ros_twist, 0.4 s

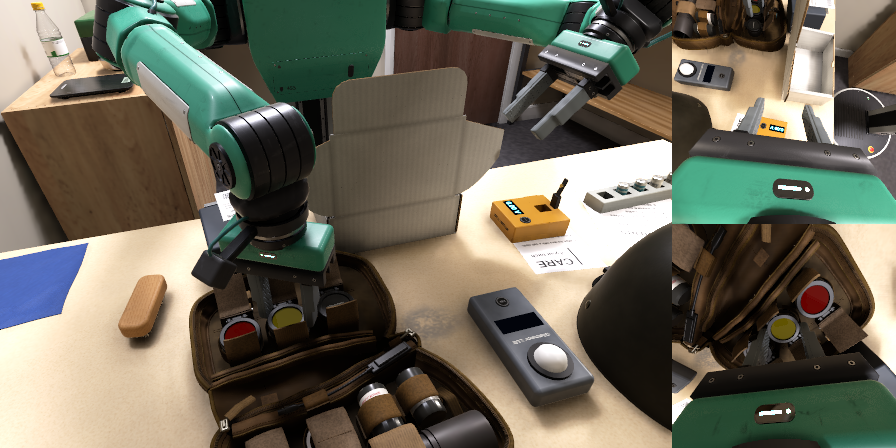R 799 -184 42, -3 -1 -100, -48 -88 2, 46. L 674 183 180, 0 -71 -71, -100 0 0, 56. Base. Camera 1145 -189 406, -80 16 -58, 23 97 -5

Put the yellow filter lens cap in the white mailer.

right_twist: {linear: {x: -0.016, y: -0.002, z: 0.073}, angular: {x: 0.00, y: -0.10, z: 0.00}}
right_gripper: {position: 0.032}
left_twist: {linear: {x: -0.001, y: 0.000, z: 0.001}, angular: {x: 0.00, y: 0.00, z: 0.00}}
left_gripper: {position: 0.056}
cmd_vel: {linear: {x: 0.000, y: 0.000}, angular: {z: 0.000}}
